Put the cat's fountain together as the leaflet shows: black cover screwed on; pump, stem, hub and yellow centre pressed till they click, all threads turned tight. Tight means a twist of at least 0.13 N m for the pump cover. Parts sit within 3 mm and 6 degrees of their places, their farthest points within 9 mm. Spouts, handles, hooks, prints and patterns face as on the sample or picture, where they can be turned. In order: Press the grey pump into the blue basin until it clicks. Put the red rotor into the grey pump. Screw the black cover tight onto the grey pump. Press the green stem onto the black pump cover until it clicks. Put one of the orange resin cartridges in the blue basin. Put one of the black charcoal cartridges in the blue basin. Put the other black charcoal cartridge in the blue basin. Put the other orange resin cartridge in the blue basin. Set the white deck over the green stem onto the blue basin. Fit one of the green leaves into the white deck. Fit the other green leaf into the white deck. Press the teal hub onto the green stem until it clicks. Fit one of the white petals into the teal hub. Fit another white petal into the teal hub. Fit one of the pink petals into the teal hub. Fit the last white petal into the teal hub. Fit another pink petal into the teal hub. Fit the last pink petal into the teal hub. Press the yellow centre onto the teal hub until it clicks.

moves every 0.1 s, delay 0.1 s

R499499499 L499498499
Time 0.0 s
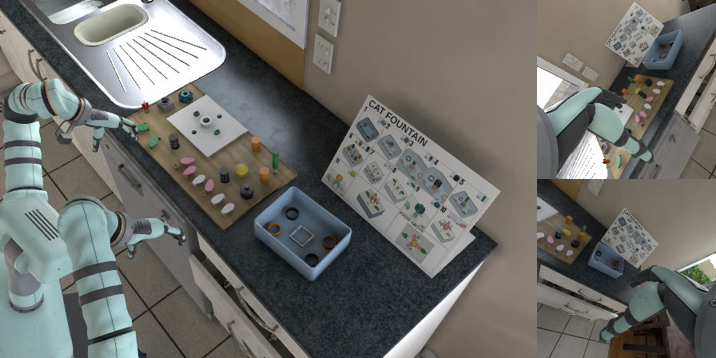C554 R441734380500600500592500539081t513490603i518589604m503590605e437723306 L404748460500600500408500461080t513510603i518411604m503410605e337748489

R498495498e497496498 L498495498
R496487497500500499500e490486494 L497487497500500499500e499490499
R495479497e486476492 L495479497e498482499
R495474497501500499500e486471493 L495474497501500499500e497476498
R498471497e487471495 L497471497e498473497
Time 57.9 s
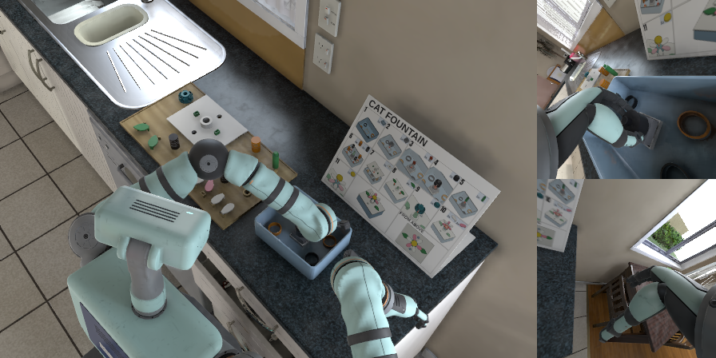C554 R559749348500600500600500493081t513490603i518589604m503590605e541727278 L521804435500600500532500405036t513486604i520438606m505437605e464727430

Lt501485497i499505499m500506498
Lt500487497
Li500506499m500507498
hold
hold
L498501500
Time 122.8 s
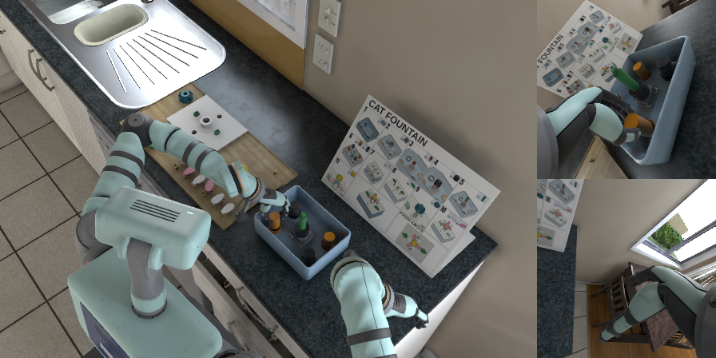C554 R559749348500600500600500493081t513490603i518589604m503590605e542727279 L502801441501600500402501480022t513479604i520444606m506444606e415754475

L499505500
L499505500
L499504499
L499504499
L498504500t500491498i500504499m499505498
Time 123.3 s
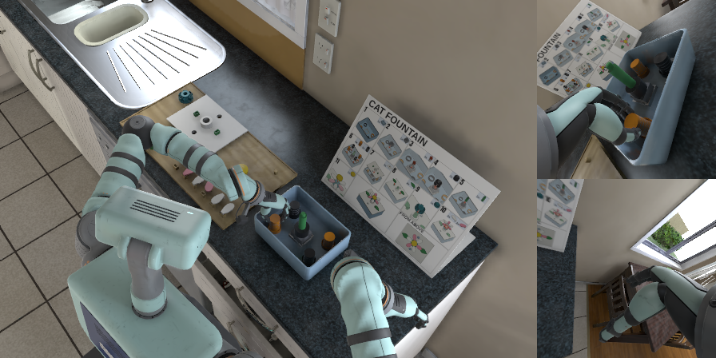C554 R559749348500600500600500493081t513490603i518589604m503590605e542727279 L502805441502600501402502480022t513479604i520444606m506444606e415756475

L498501500t500497500i500501500m500502500
Lt500501500i500499500m500499500
L499498500t500501500i500499500
Lt500502500i500498500m500498500
Lt500502500i500497500m500497500
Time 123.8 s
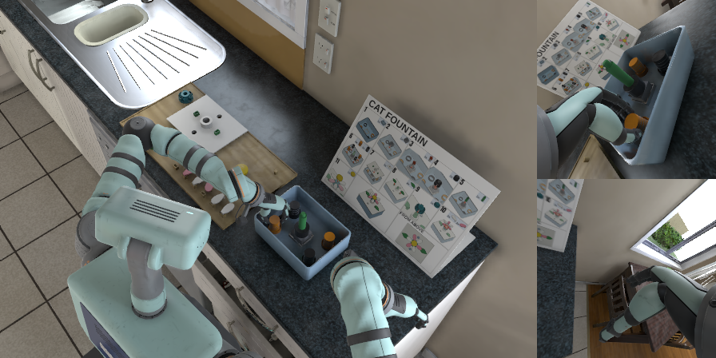C554 R559749348500600500600500493081t513490603i518589604m503590605e542727279 L502806441502600501402502480025t513481605i520443606m506443606e415757475

Lt500504500i500494500m500494500
Lt500503500i500496500m500495499
Lt500501500
L499498499
L499492499
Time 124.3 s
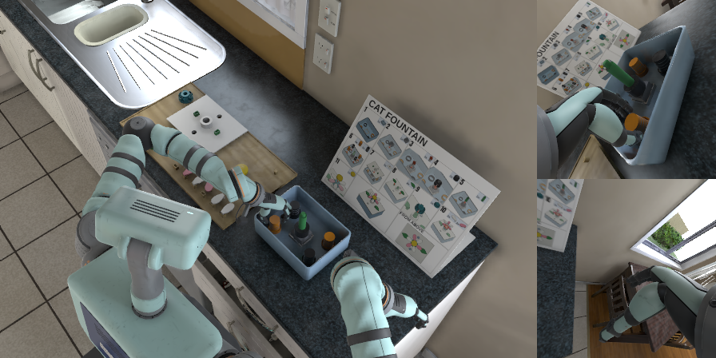C554 R559749348500600500600500493081t513490603i518589604m503590605e542727279 L502806441502600501402502480034t512485605i520438606m506437605e415757475

L499484500
L498478500
L498476501t500502500i500498500m500498500
L496479505t500508500i500492500m500493500
L493484511t500508500i500492500m500492500
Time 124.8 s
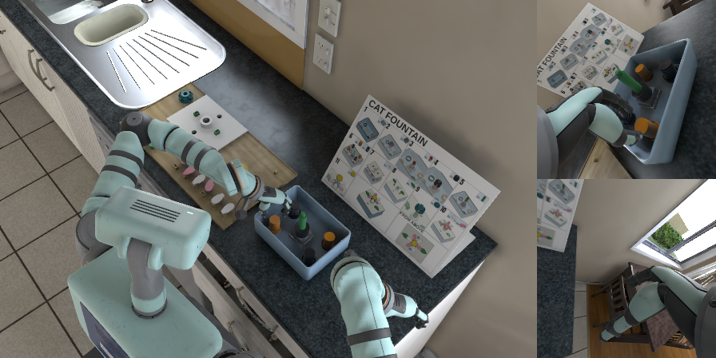C554 R559749348500600500600500493081t513490603i518589604m503590605e542727279 L502798441502600501402502480035t512484605i520437606m506436605e414752475

L487489521500498500500
L481493531500497500500
L477498539500497500500
L474502544500497500500
L473504546500497500500
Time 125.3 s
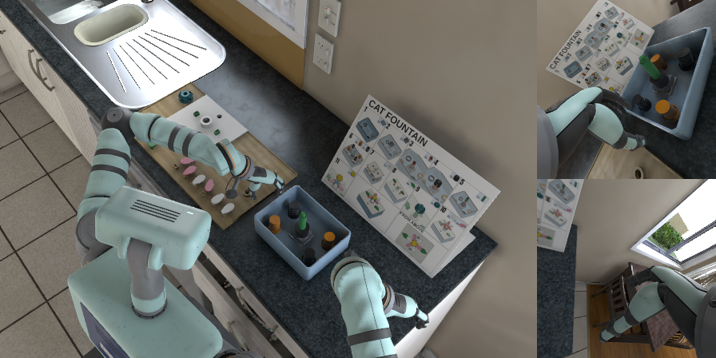C554 R559749348500600500600500493081t513490603i518589604m503590605e542727278 L495793455502600501403502476050t512492605i520429606m506429605e401749475

L473504546500496501500
L474504545500496501500
L474504545500496500500
L473504545500496500500
L473504545501497501500
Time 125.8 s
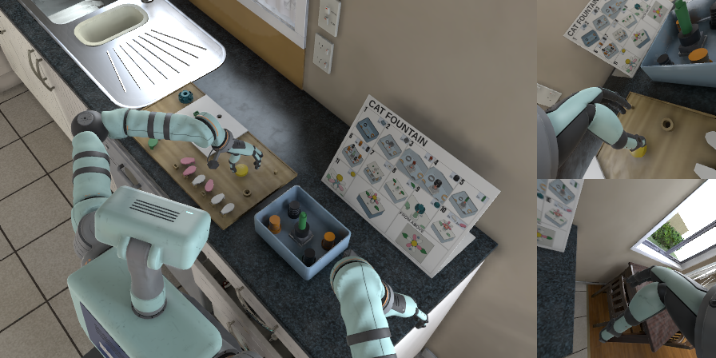C554 R559749348500600500600500493081t513490603i518589604m503590605e542727278 L480796481502600500405501470050t512492605i520429606m506428605e383750473

L474504546501497501500
L474504546500496500500
L474504545500496500500
L474504545501496500500e497501499
L474504545501496501500
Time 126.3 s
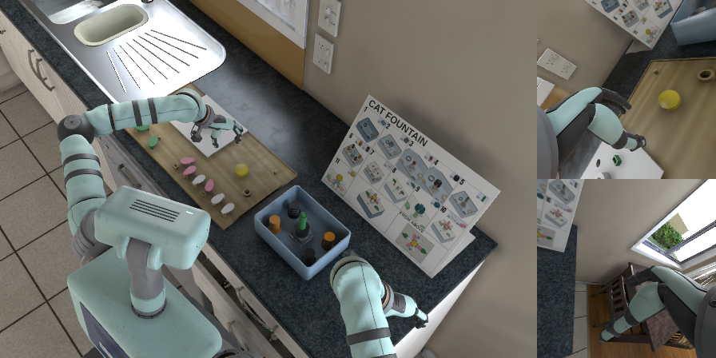C554 R559749348500600500600500493081t513490603i518589604m503590605e542727279 L466799507501600499407501464050t512492605i520429606m506428605e376751471

L474503545501496501500
L474504545500497501500
L475504543500497500500
L479503535501497500500
L485502526501497501500
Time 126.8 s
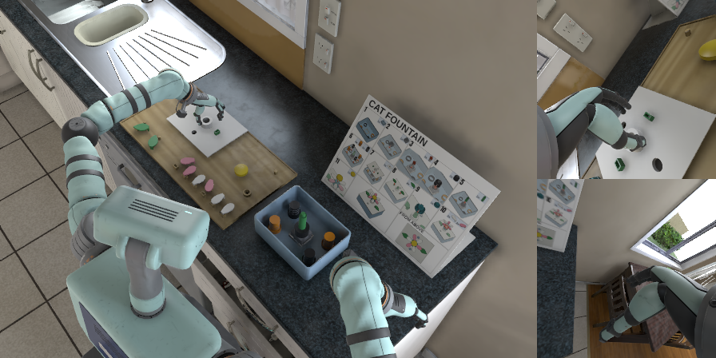C554 R558749349500600500600500493081t513490603i518589604m503590605e541727278 L451802532501600499409500458050t512492605i520429606m506428605e378755472

L492500513
L498498503
L500498499501500500500
hold
L500499498
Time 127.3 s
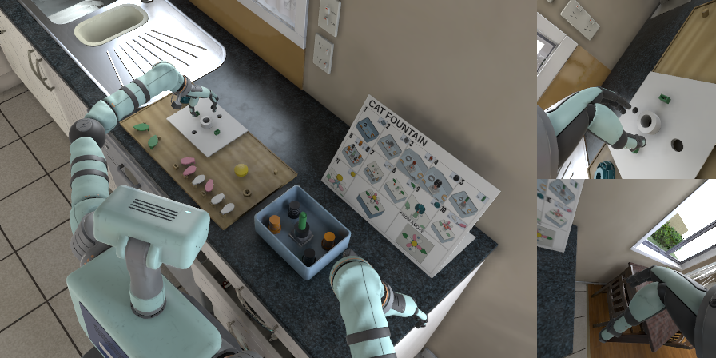C554 R558749348500600500600500493081t513490603i518589604m503590605e541727278 L447803540500600500410500455050t512492605i520429606m506428605e381757473

L502504495
L503510492
L503511493
L502510495
L500510497
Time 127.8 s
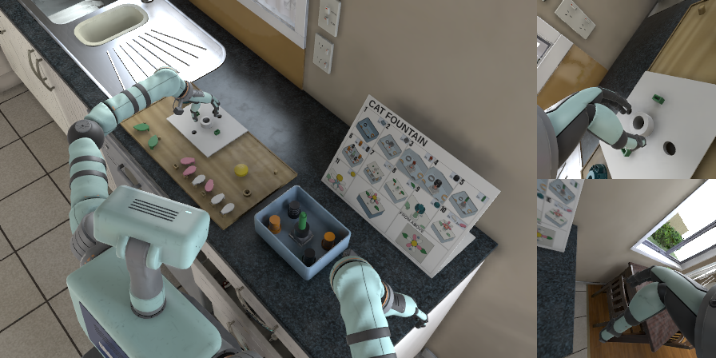C554 R558749349500600500600500493081t513490603i518589604m503590605e541727278 L448807537500600500411500455050t512492605i520429606m506428605e380758473

L500509499
L500505499
hold
hold
Lt500497500i500501500m500503500
Lt500494500i500504500m500505500
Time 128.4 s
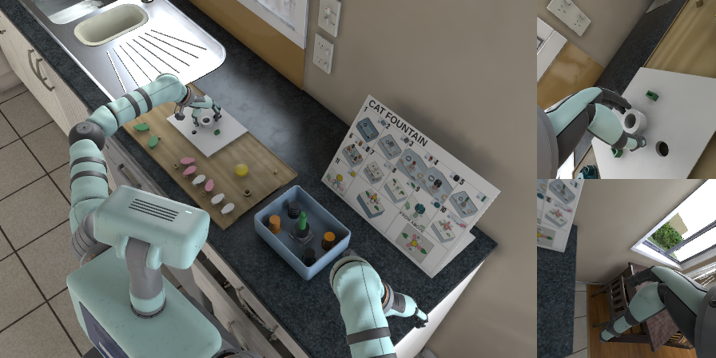C554 R558749349500600500600500493081t513490603i518589604m503590605e541727278 L448811537500600500410500455050t512492605i520429606m506429605e380760473

Lm500505500
Lt500495500i500504500m500505500
Lt500496500i500506500m500505500
Lt500496500m500505500
Lt500501500i500506500m500505500
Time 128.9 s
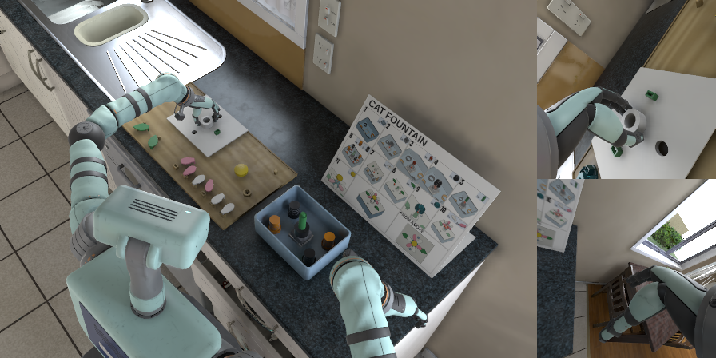C554 R558749349500600500600500493081t513490603i518589604m503590605e541727278 L448811537500600500410500455036t512485605i520436606m506436605e380760473

Li500502500m500505500
Lt500498500i500502500m500501500
Lt501489498i499504499m500501499
Lt502482497i499508498m500504498
Lt502481496i499509498m499507498
Li499510498
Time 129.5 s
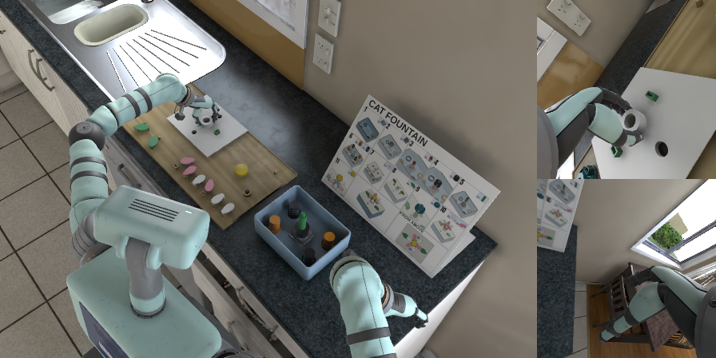C554 R558749349500600500600500493081t513490603i518589604m503590605e541727278 L448811537500600500410500455031t513483604i520439606m506439605e380760473

Lt501481495i499512497m500509497
hold
Lt501480495m500509497
hold
Lm499510497
Lt502479494i498512497
Lt502478494
hold
L500497498t502478494i498513497
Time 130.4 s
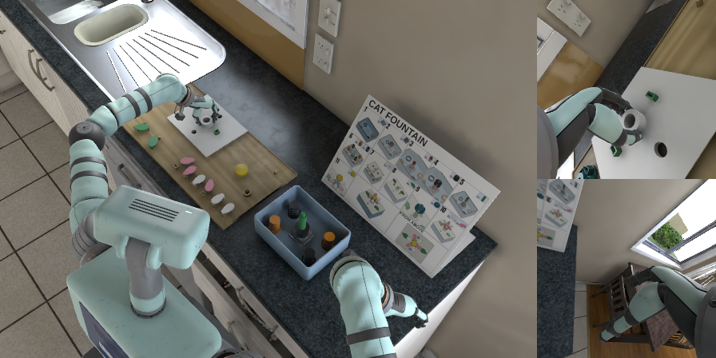C554 R558749349500600500600500493081t513490603i518589604m503590605e541727278 L449811537500600500410500455030t512483604i521440605m505440605e380760473

Lt502477494m500511497
hold
Lt502476493m500511496
hold
Lt503475493
L500494498
L500488497
L502482494
L506479489
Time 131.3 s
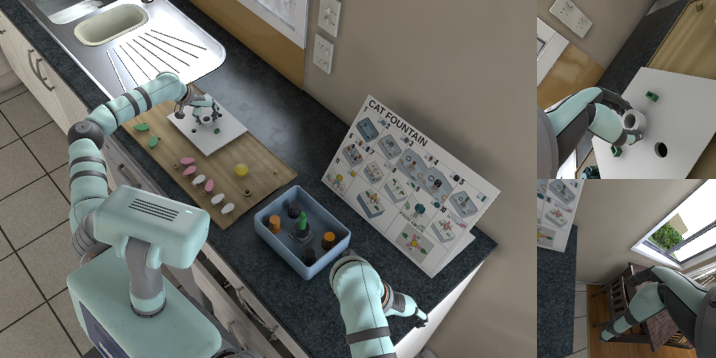C554 R558749349500600500600500493081t513490603i518589604m503590605e541727278 L449808536500600500410500455030t512483605i521440605m505440605e379759473

L512478481
L519478471e497485498
L524479464
L527482460
L528483458
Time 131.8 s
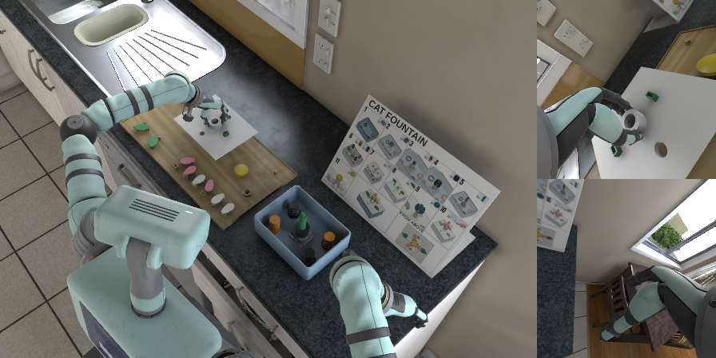C554 R558749349500600500600500493081t513490603i518589604m503590605e542727278 L459798523500600501411500455030t513483605i521440605m505440605e377752472

L528484457
L528484458
L528483458
L528483458499499500500
L528484459
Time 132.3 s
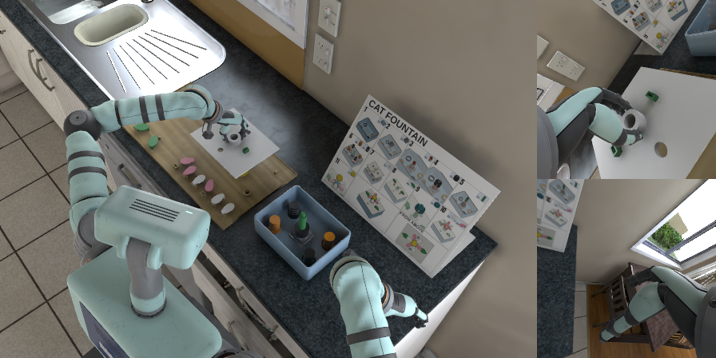C554 R559749349500600500600500493081t513490603i518589604m503590605e542727278 L474790500500600501411500455030t513483605i521440605m505440605e381748472

L527484459e523492504
L527484458e526490503
L528484458
L528484458
L527484459
